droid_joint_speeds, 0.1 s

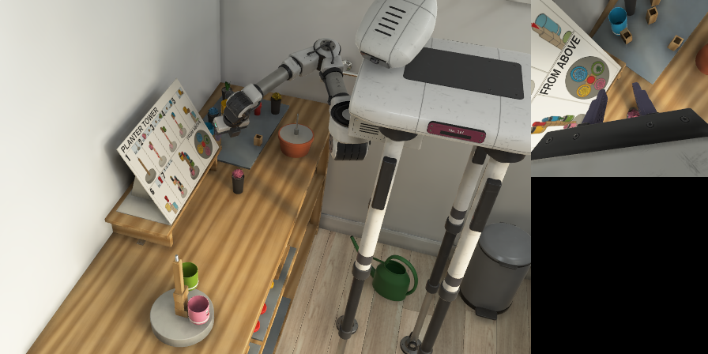R joints 70 107 -90 132 -105 88 110, 672 -100 982, 34 -35 -87, -72 -69 0, 46. Torso joints 652. Base. Camera 129 1384 2164, 19 -73 -66, -96 -29 4

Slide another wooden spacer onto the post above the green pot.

[0.22, -0.03, -0.29, -0.21, -0.25, 0.07, 0.25, 0.59, 0.000, 0.000, 0.000, 0.00]
